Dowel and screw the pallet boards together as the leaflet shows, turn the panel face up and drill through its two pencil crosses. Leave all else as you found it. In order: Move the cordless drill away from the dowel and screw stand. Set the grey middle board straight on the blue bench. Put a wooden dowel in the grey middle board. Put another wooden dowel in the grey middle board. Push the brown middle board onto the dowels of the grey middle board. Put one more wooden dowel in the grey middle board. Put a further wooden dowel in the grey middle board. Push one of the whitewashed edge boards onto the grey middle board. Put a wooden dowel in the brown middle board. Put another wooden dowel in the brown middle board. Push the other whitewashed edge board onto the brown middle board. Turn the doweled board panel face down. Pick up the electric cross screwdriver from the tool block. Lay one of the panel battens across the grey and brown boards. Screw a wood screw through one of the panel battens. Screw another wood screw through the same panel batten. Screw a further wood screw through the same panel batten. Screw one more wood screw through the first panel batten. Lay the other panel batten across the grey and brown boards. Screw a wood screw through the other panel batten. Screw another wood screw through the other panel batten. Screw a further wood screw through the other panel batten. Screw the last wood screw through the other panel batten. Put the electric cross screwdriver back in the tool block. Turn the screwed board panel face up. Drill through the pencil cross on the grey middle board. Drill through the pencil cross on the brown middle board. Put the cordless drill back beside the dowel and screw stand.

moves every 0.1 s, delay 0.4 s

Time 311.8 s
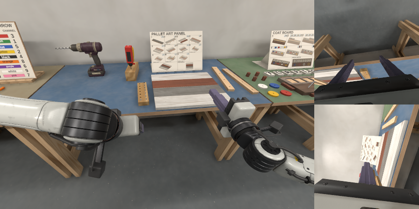C540 R553568355490500600500600500000e625566250 L471591323500582557400504493100e396532289 E500540

R499501502 B544501534
L499501501 B553502542
R499501501 B558502547
B561503549
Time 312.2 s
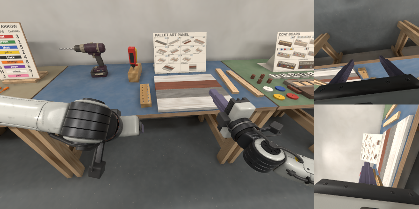C540 R553568355490500599500600500000e625566247 L471591323500582557400504493100e396532289 E500540

B560503548
B556503545
B549502540
B540501532
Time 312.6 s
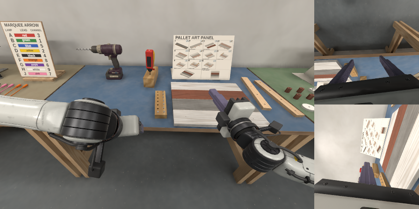C540 R553568355490500599500600500000e626567244 L470591323500582557400504493100e397532288 E500540

B529501523
B516500513
R501498498 L501499499 B507500503
L501499499501500500500 B510500493
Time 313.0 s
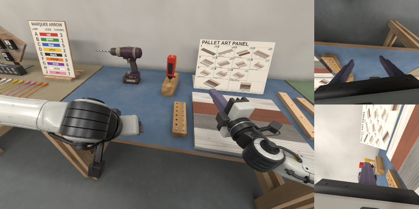C540 R553568355490500600500600500000e625567250 L470591323500582557400504493100e396532289 E500540

B523500485
B538499478
B550499472
R501501501 L501500501 B557498468
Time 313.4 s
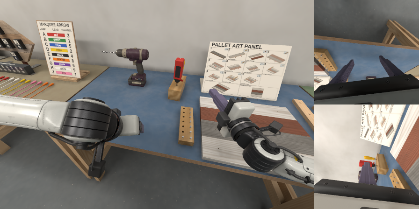C540 R553568355490500600500600500000e625566250 L471591323500582557400504494100e396532289 E500540

B560498466
B560498466
B557498467
B551499470
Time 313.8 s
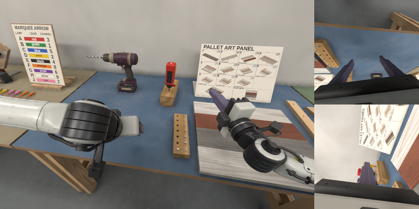C540 R553568355490500600500600500000e625566249 L471591323500582557400505494100e395532285 E500540

B542499475
B531499482
B518500490
R499499499
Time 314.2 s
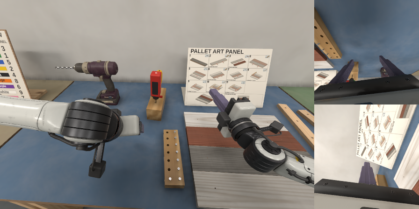C540 R553568355490500599500600500000e625566250 L471591323500582557400505493100e396532289 E500540

R499499499
hold
hold
hold
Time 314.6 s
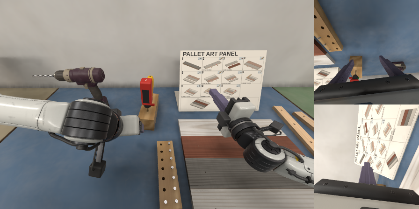C540 R553568355490500599500600500000e625566249 L471591323500582557400504493100e396532289 E500540

hold
L514499509505505501500
L529498518510510502500
L534497521512512503500
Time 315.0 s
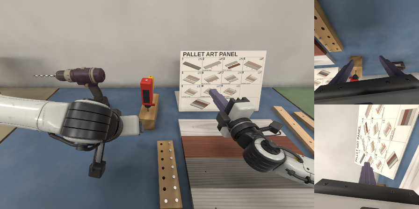C540 R553568355490500599500600500000e625566250 L471591323500582557400504494100e396532289 E500540

L531497520511511502500
L519498512507507501500
hold
hold
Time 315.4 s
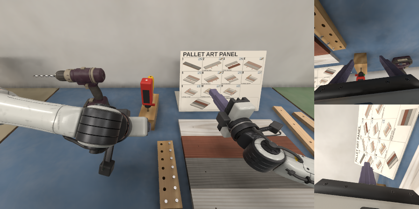C540 R553568355490500600500600500000e625566250 L479591328504576565400502504100e400533292 E500540

hold
hold
hold
hold
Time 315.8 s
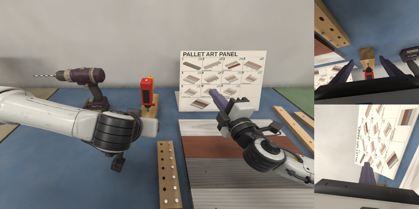C540 R553568355490500600500600500000e625566250 L486590332509571570401500512100e406533295 E500540

hold
hold
L500500499
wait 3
L501511511500500500492
L502522522
